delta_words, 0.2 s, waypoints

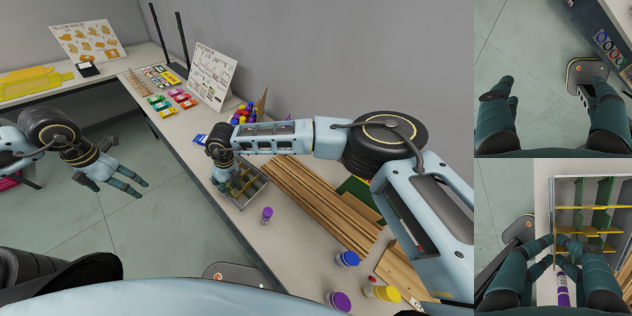R -36 501 278, 1 100 -2, 71 0 70, 0, tips 19 -4 131, 19 10 131, -19 8 131, -19 -5 131. L -345 418 225, 0 100 0, 99 0 -15, 112, tips 19 66 131, 19 -66 131, -19 -66 131, -19 66 131. Base. Camera 598, 0 78 62, 100 0 0

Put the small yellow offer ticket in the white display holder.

R left 10 down 23 away 5 tipaway 1 ccw 1t500512494i500481490m500481490r500519489 L right 1 B500500500
